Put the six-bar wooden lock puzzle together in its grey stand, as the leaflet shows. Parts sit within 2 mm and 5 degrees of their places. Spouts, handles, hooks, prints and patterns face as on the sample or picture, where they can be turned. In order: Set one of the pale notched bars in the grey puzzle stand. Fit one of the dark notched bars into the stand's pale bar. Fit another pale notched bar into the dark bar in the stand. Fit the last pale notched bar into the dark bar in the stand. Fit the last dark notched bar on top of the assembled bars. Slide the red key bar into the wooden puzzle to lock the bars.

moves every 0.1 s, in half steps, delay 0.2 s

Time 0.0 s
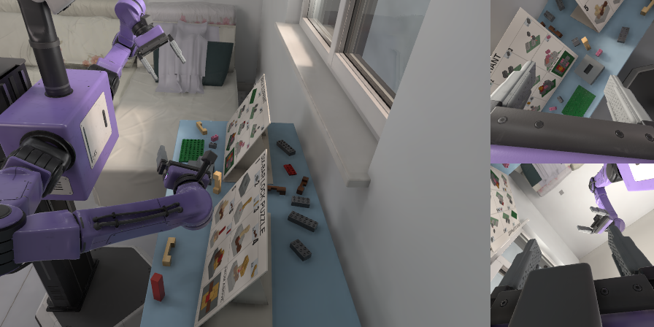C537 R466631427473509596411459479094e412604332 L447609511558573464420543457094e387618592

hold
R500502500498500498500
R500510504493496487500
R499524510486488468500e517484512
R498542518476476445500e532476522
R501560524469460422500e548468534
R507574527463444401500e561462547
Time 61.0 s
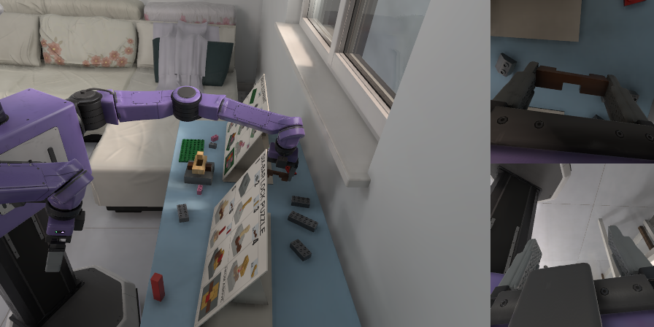C537 R398671377467594489532500405094e374578323 L538681481488598518598514488087e462624488

L414416499497496508500
L392450504495494504500
L371476505496496500500
L360490505495496498500
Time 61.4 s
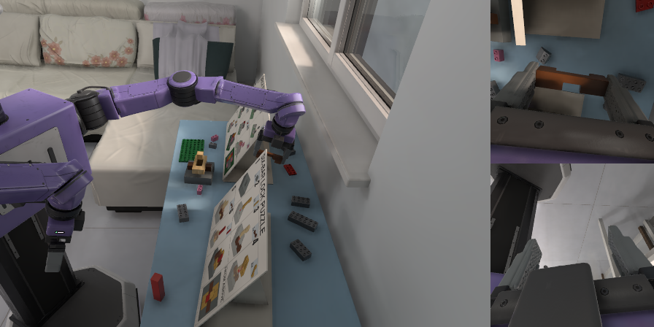C537 R398671377467594489532500405094e374578323 L526665480483597517598519489087e457614501

L355502509496498495500
L357514513497496493500
L366526525499496492500
L376538535501496491500
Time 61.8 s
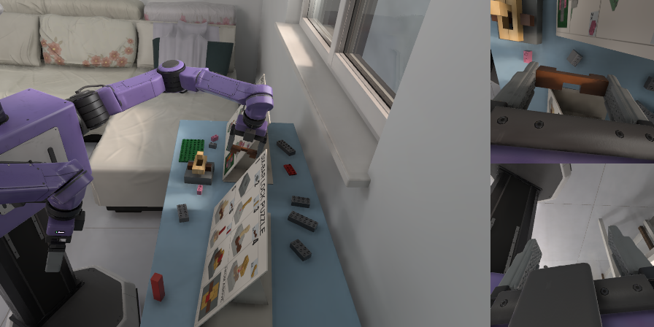C537 R398670377467594489532500405094e374578323 L503664481486598515598515490087e443618523

L385554545502496489500
L392568547504496488500
L398574542505496485500e392562553
L411572535506496487500
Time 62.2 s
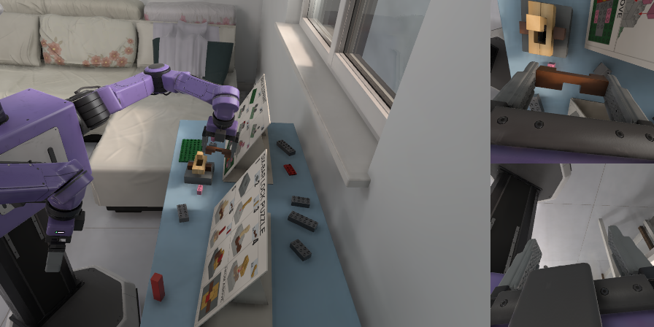C537 R398670377467594489532500405094e373578323 L483672488493599515599508493087e426629536

L433562526505496490500
L457550517502498493500
L480532508
hold
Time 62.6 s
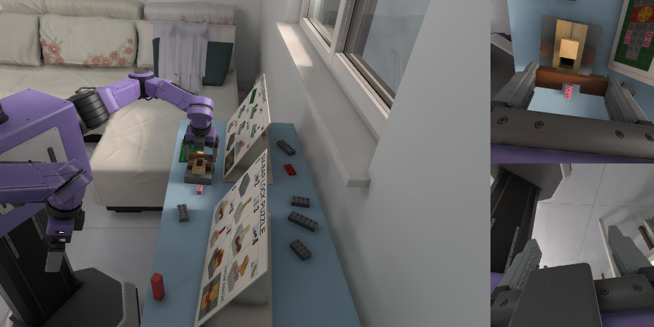C537 R398670377467594489532500405094e374578323 L471683493499598517600501495087e412636542

hold
hold
hold
L500506504502498499500
L500514511
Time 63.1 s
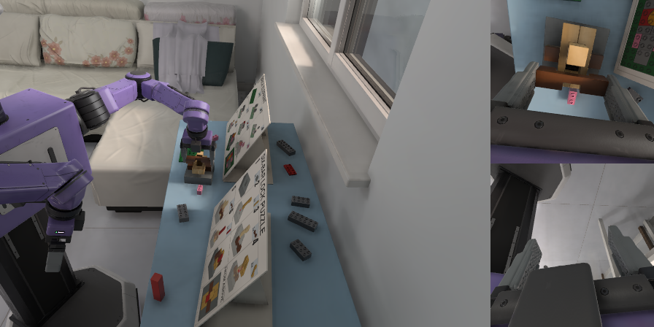C537 R398670377467594489532500405094e374578323 L470685493500599517600501495087e410637542

L501518513
L500516511
L500512506
L499512503
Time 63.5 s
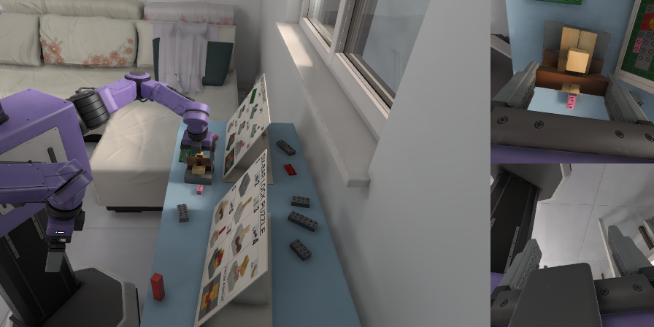C537 R398670377467594489532500405094e374578323 L470687495500598518600501496087e409638543

L500512500
L500514500
L500512500
L501508502
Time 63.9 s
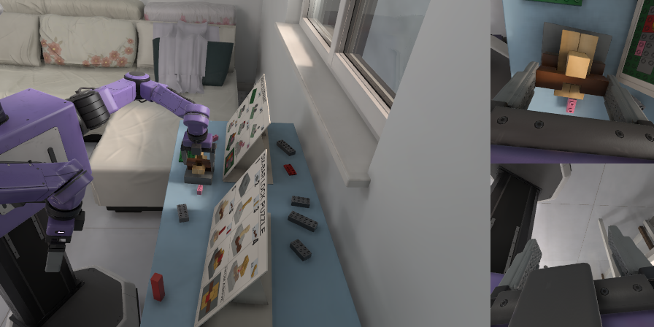C537 R398670377467594489532500405094e374578323 L470689496500598518600501496087e408638543

L499504503
L500502504
L499500509
L500500511
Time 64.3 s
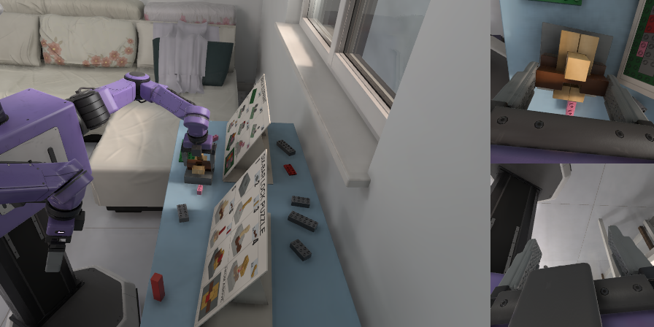C537 R398670377467594489532500405094e374578323 L470691496500598518600501496087e408638543

L501500513
L501500513
L501500513
L500500511
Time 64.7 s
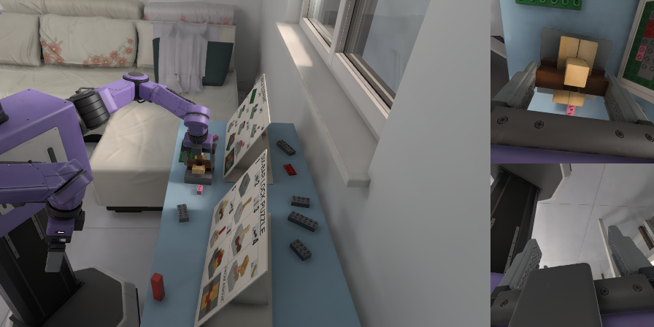C537 R398670377467594489532500405094e374578323 L470691498500598518600500496087e406639543

hold
hold
hold
L500500500500500500510
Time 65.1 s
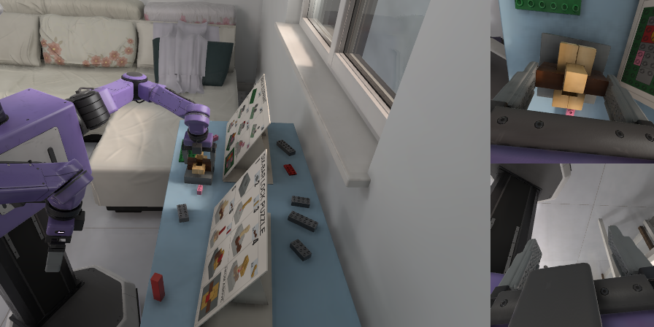C537 R398670377467594489532500405094e374578323 L470691499500598518600500496087e405639543

hold
hold
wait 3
L500474500
L500452494
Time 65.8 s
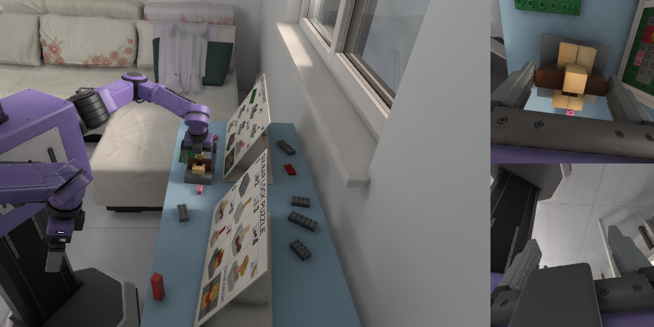C537 R398670377467594489532500405094e374578323 L470691499500598518600500496094e405639543

L495444465498502501500
L493458432496506501500
L489474395496508501500
L487484374494508502500
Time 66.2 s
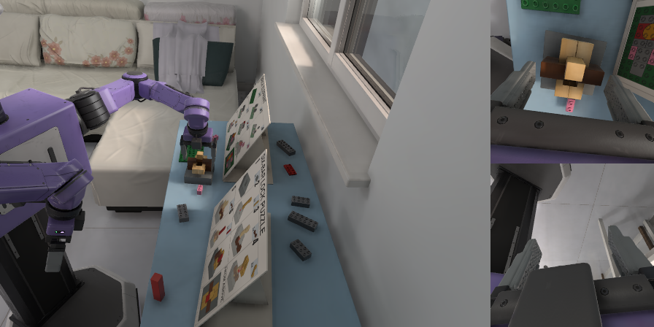C537 R398670377467594489532500405094e374578323 L470683495501599517600500495094e409637543

L487484361494508502500
L485482358494508502460
L485480358494510500460
L485482358494510500471
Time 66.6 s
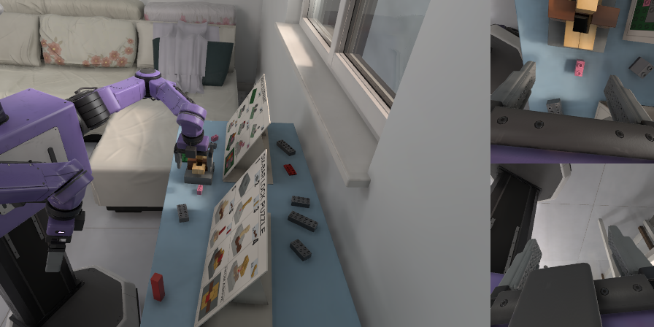C537 R398670377467594489532500405094e374578323 L468680473500599515599501490073e425630537

L484486356492510501500e600434416
L484490356493508503500e597444402
L484492354492508501500e590458394
L486492353492508501500
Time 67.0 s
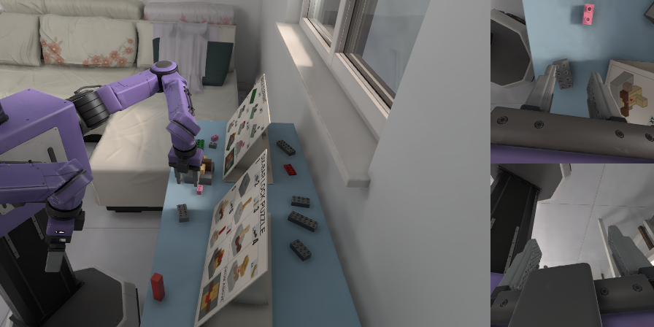C537 R398670377467594489532500405094e374578323 L465678449501599512599501484044e443618523

L486492353492510501500
L486494353492510501500
L484496354492510501500
L484498354492508501500
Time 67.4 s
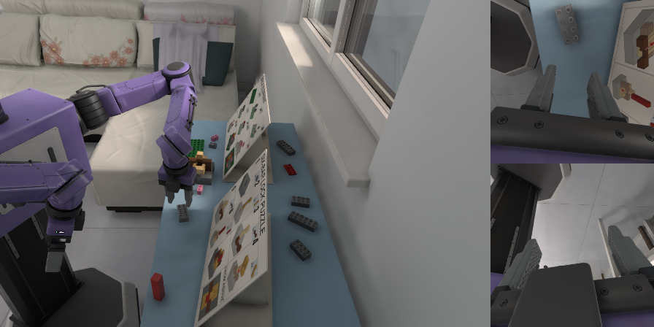C537 R398670377467594489532500405094e374578323 L463676425500600509598502479044e456613503

L484504354492508501500
L486508353492510501500
L486510355492510501500
L487506357492510501500
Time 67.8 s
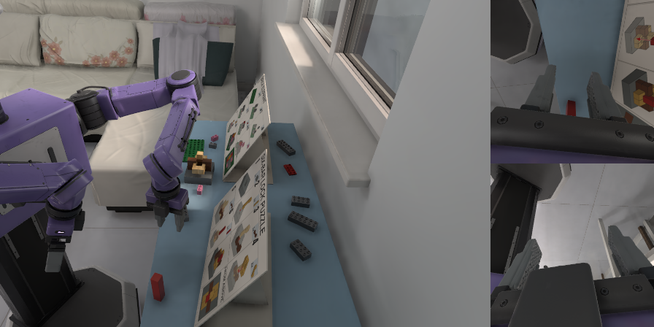C537 R398670377467594489532500405094e374578323 L460677401500600506597501474044e462612481

L486500366491508499500
L488498382493506498500
L491506411494506500500
L496516441
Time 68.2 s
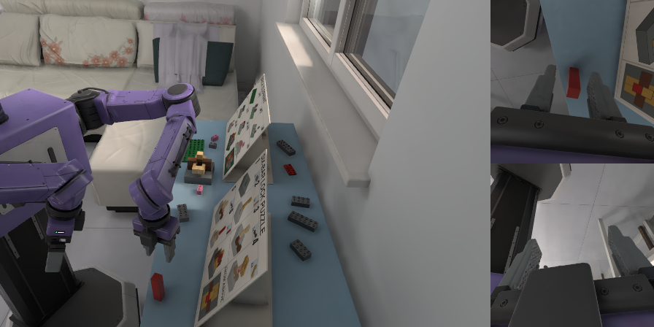C537 R398671377467594489532500405094e374578323 L458677379500600503595501469044e462613461

L499518470496504500500
hold
L501504497
hold
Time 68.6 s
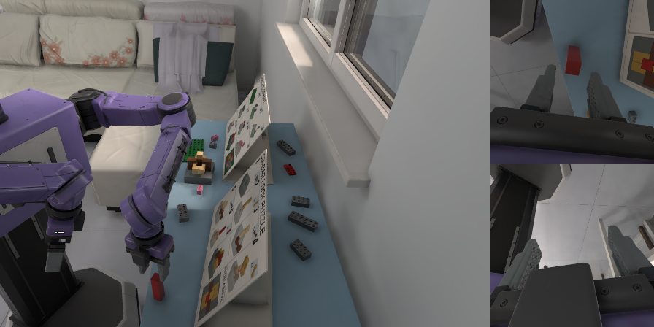C537 R398671377467594489532500405094e374578323 L457680371500600501594500467044e460615454

hold
L500508500498500501500
L500518500498498501500
L499528503
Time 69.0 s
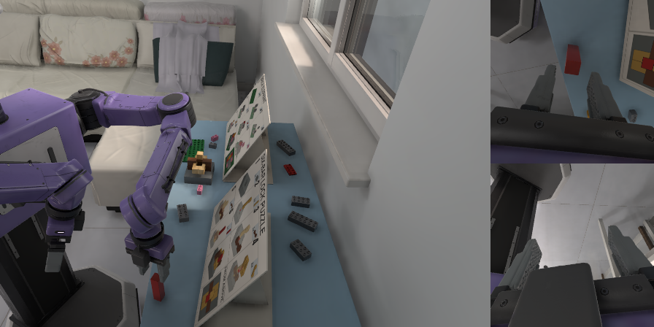C537 R398670377467594489532500405094e374578323 L457680371500600500594500467044e461615454

L501532502498498501500
L500532500
L500530500
L500524500
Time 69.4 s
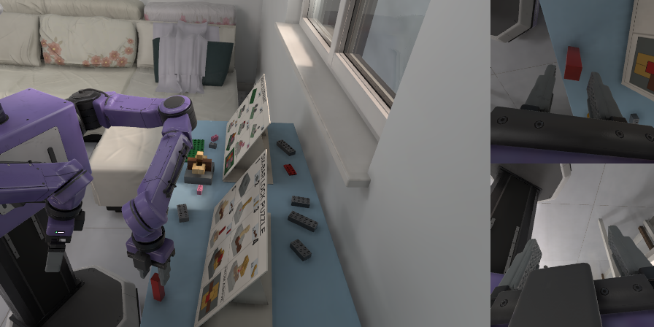C537 R398670377467594489532500405094e374578323 L457685371500600499595500468044e461618455

L500518500
hold
hold
hold
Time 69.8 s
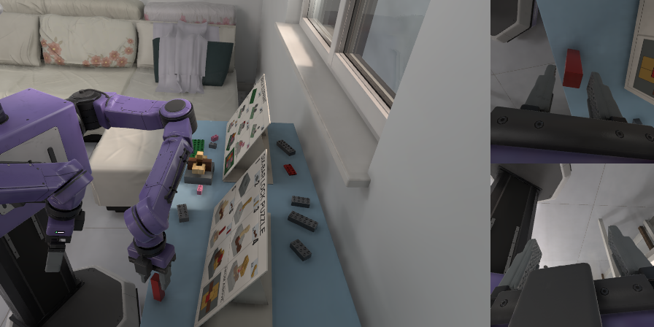C537 R398670377467594489532500405094e374578323 L457688371500600499595500468044e461620454

L500500500500500500460
L500500500500500500460
L500500500500500500477
hold
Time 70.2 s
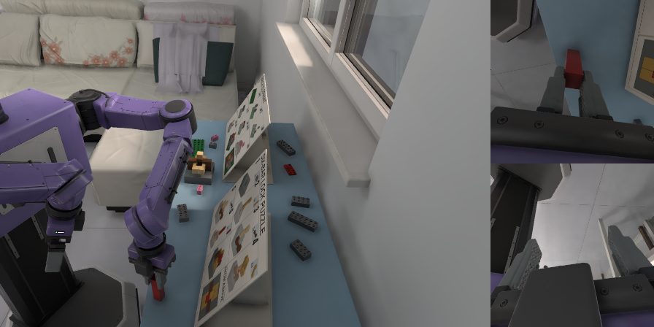C537 R398670377467594489532500405094e374578323 L457688371500600499595500468021e461620454

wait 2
L498478501
L499458509
L505448539500496500500
L509458578500494500500
L511468612501492502500
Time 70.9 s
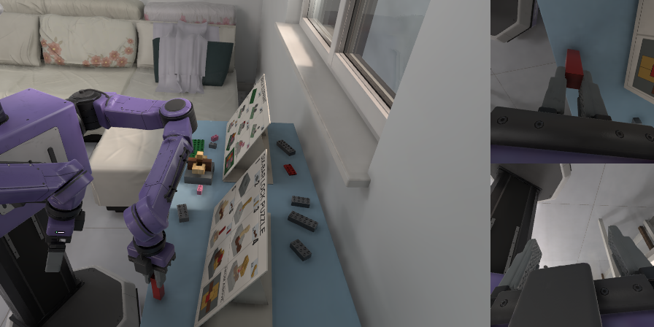C537 R398671377467594489532500405094e374578323 L457685372500600499595500468020e462617457

L513472628501492502500
L513470632503492501500
L513468632503490501500
L513468632503490501500
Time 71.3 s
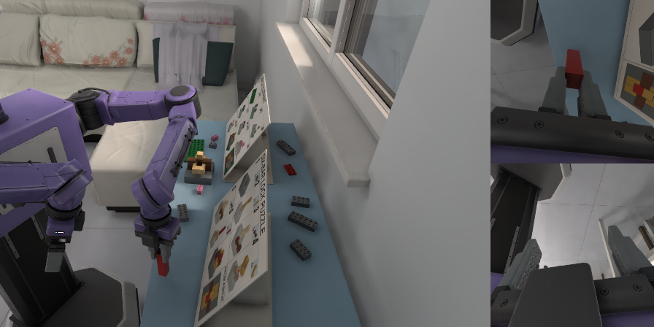C537 R398671377467594489532500405094e374578323 L459679389500600498596500472020e463614476

L513470632503492501500
L514474634502492499500
L514476634502492499500
L514476634503492501500
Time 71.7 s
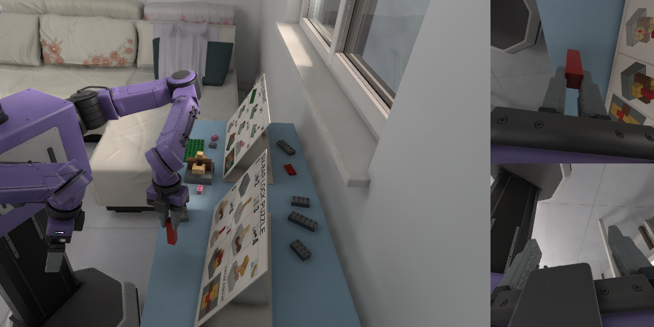C537 R398671377467594489532500405094e374578323 L461673411499600499597500477020e458613498

L514478634503492501500
L514478634503492501500
L514480634503490501500
L514482634503490501500
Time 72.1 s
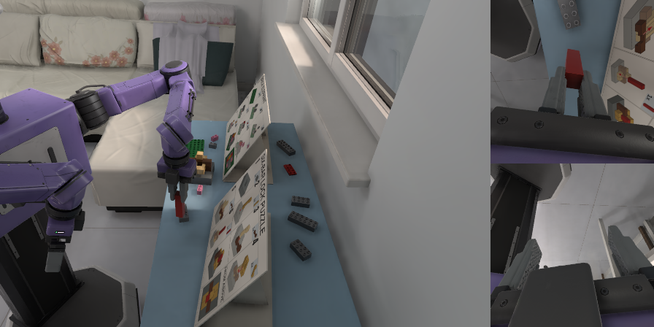C537 R398670377467594489532500405094e374578323 L464669434500600499598500481020e446616519

L515484636503490501500
L515490636502492499500
L515496636502492499500
L512494635503492501500
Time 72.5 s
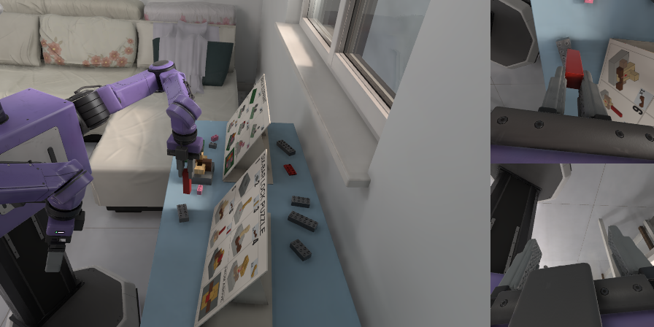C537 R398670377467594489532500405094e374578323 L466666456499600499599500487020e431625534

L513490632503490501500
L511484622503492501500e423532528
L512486607503492501500e437518520
L508498581e452508514
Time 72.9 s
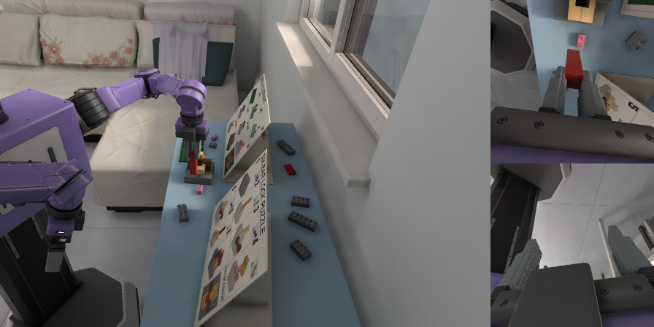C537 R398670377467594489532500405094e374578323 L468665478499600499600500492020e415635541

L508512553502496499500
L504514526
L503510512500498500500
hold
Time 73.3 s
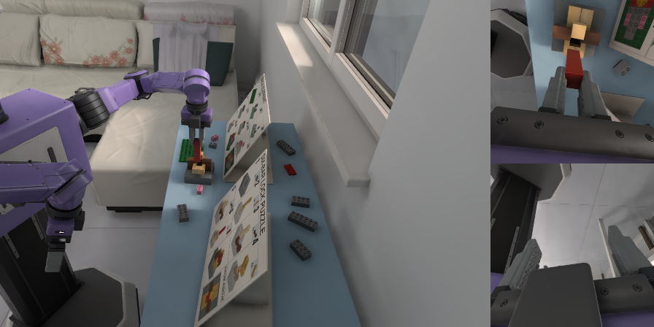C537 R398670377467594489532500405094e374578323 L470665491499600499600501495020e409637543

hold
hold
L501504504
L502510510501500497500
L503514512
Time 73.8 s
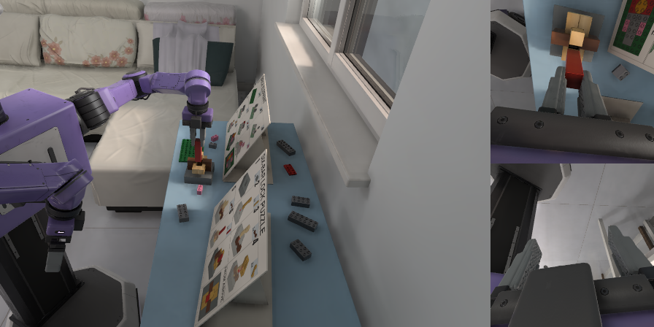C537 R398670377467594489532500405094e374578323 L470666492499600499600501496020e408637543

L500516511
L500514506
L499514503
L501514502
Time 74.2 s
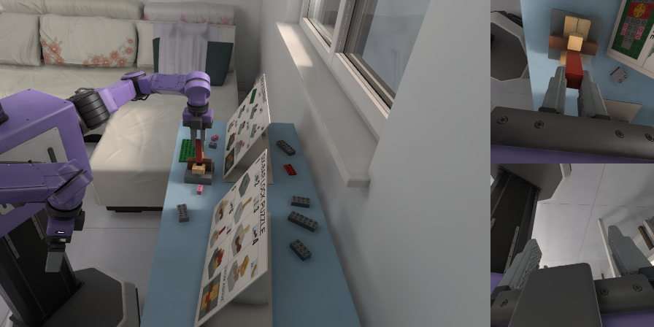C537 R398670377467594489532500405094e374578323 L470668494500600500600500496020e406638543

L500514500
L499516503
L498518501
L501520502
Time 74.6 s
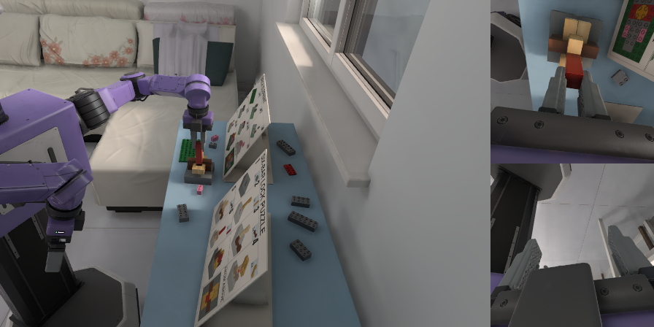C537 R398670377467594489532500405094e374578323 L470670494500600500600500496020e406639543

L500522500
L500524500
L500526500
L500526500
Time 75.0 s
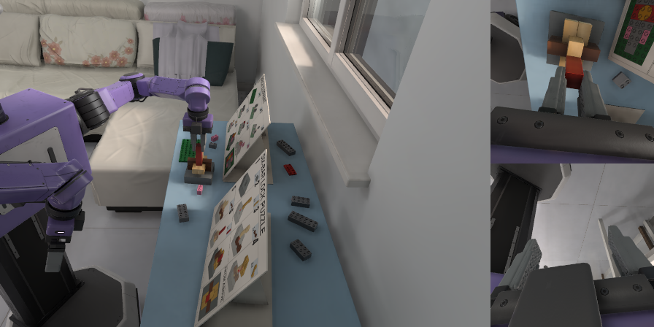C537 R398670377467594489532500405094e374578323 L470674494500600500600500496020e405640543

L500526500
L500526500
L500526500
L500526500
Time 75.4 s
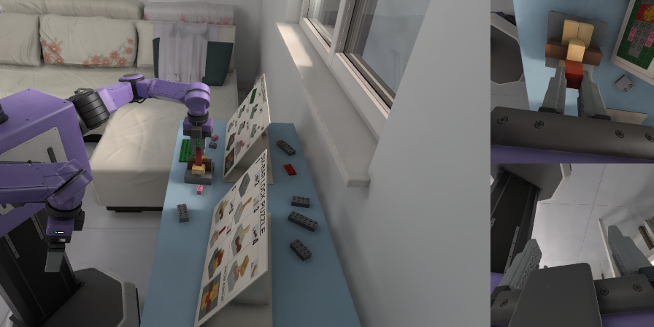C537 R398670377467594489532500405094e374578323 L470678494500600500600500496020e404641543

L500526500
L500526500
L500526500
L500524500
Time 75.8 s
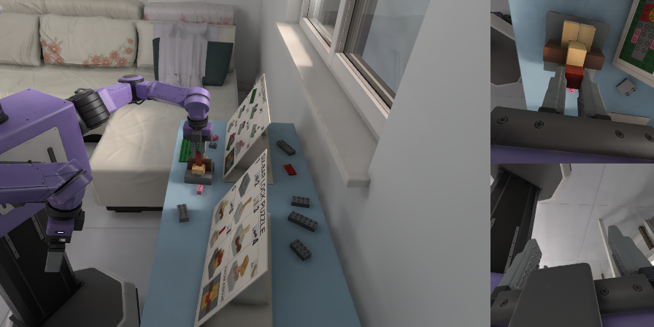C537 R398670377467594489532500405094e374578323 L470682494501600500600499496020e403642543

L500524500
L500522500
L500520500
hold
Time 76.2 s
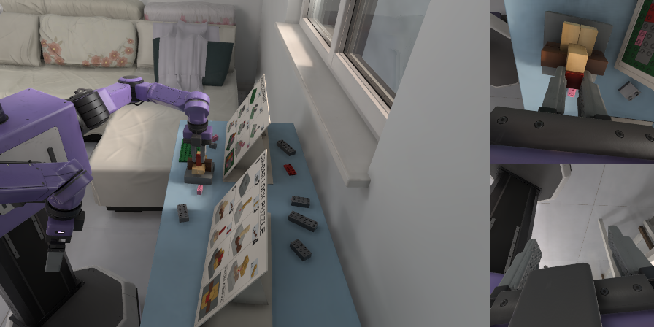C537 R398670377467594489532500405094e374578323 L470685494501600500600499496020e402642543

hold
L501516502
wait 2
L501508502
L500500500
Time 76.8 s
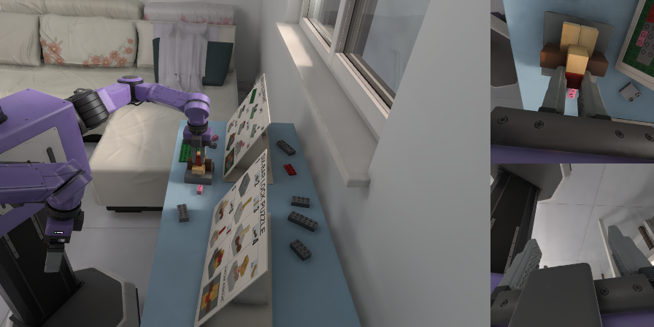C537 R397671377467594489532500405094e374578323 L470685494501600500600499496020e402642543

L500496500
L500494500
L500498500
L500502500500500500515
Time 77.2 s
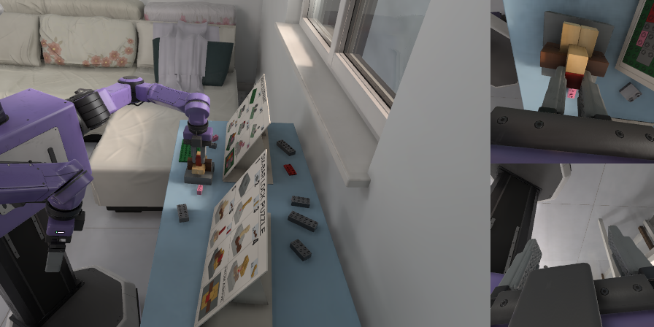C537 R398671377467594489532500405094e373578323 L470685494500600500600500496020e402642543

hold
hold
hold
hold
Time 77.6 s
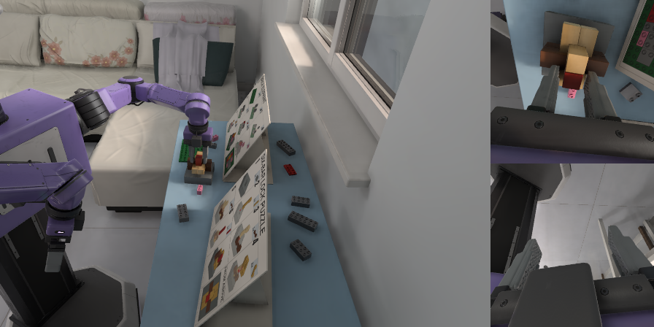C537 R398670377467594489532500405094e373578323 L470686494500600500600500496035e402642543

hold
L500478500
L499454498500500500540
L490420497500500500540
L478402494500500500540
L463394489
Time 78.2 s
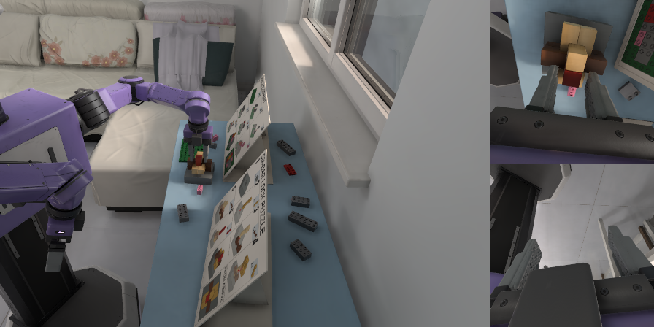C537 R398670377467594489532500405094e374578323 L470681494500600500600500496069e403641543

L454402486
L454420488
L464440490
L478464494
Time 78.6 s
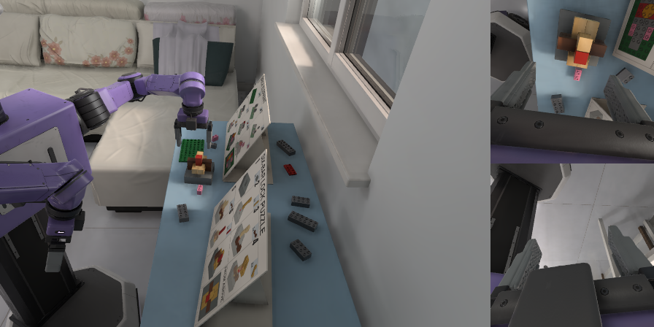C537 R398670377467594489532500405094e374578323 L464664493501600500600499496093e403638544

hold
hold
hold
hold
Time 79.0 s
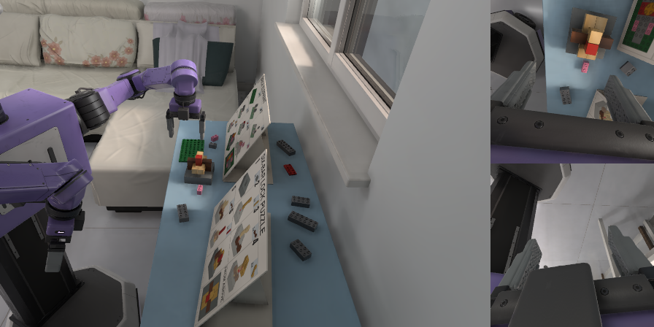C537 R398670377467594489532500405094e374578323 L460658492500600500600500496093e404637544

hold
hold
hold
L500498500
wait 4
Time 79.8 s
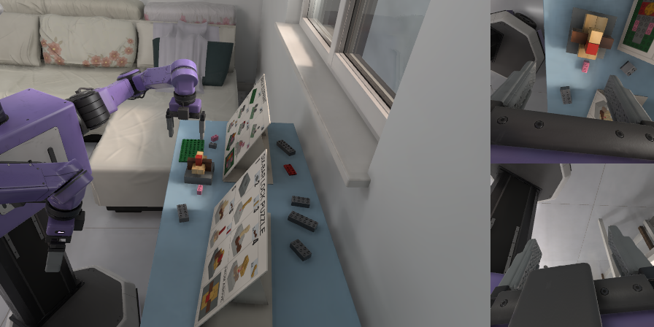C537 R398670377467594489532500405094e374578323 L460658492500600500600500496093e404637544

hold
hold
hold
hold
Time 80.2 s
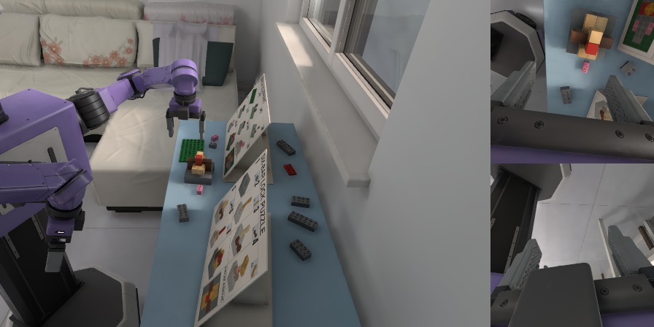C537 R398670377467594489532500405094e374578323 L460658492500600500600500496093e404637544

hold
hold
hold
hold
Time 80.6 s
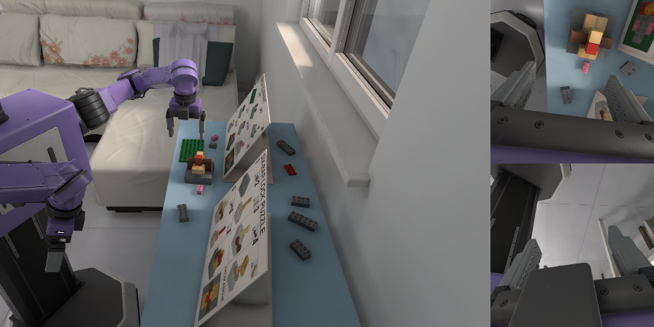C537 R398670377467594489532500405094e374578323 L460658492500600500600500496093e404637544

done
